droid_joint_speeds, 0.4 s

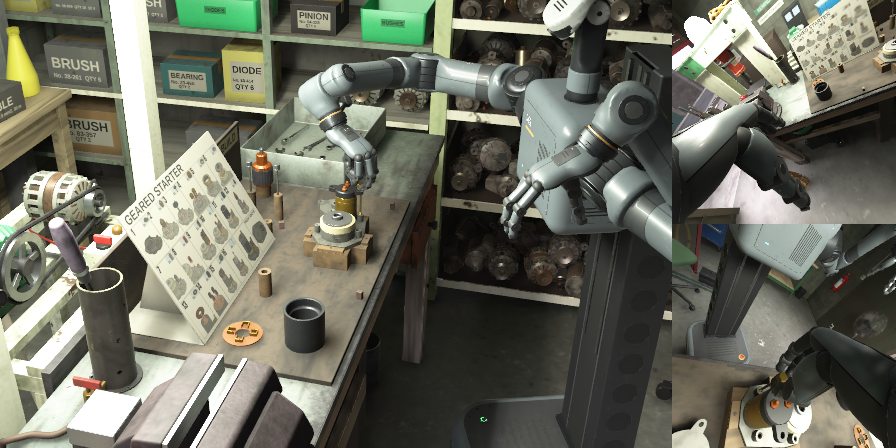R joints 62 64 -46 102 127 -95 -77, 481 -152 965, -3 4 -100, -67 74 5, 15, tips 16 31 123, 25 62 125, 6 63 125, -13 40 66. L joints -40 66 101 139 114 -107 23, 248 423 1176, 0 1 -100, -100 0 0, 96, tips 17 13 122, 29 -106 123, 6 -107 125, -18 -107 121. Torso joints 589. Base. Camera 677 1584 1848, -7 -87 -49, -100 8 -1

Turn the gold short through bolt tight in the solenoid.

[-0.06, 0.10, 0.04, 0.10, -0.01, 0.19, 0.20, 1.00, 0.003, -0.001, 0.000, -0.001, 0.000, 0.001, 0.000, -0.003, -0.002, 0.000, 0.000, 0.000, 0.00, 0.00, 0.00, 0.00, 0.00, 0.00, 0.00, 0.00, 0.000, 0.000, 0.000, 0.000, 0.000, 0.000, 0.000, 0.000, 0.000, 0.000, 0.000, 0.000, 0.000, 0.000, 0.000, 0.000]
